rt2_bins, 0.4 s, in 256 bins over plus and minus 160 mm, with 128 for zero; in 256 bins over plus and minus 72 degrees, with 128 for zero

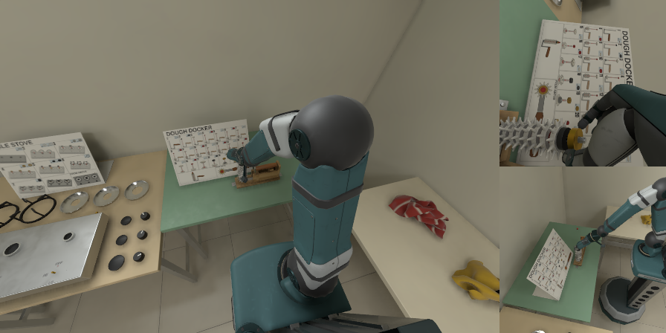R 548 110 188, 42 -34 -84, 65 76 1, 21, tips 15 21 124, 15 72 125, 6 43 73. Base. Head -10 50. Camera 15 160 778, 63 -11 -77, -17 -98 0

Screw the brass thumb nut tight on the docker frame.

0 127 129 128 113 109 144 214 128 128 128 128 121 128 128 128 128 128 128 128 128 128
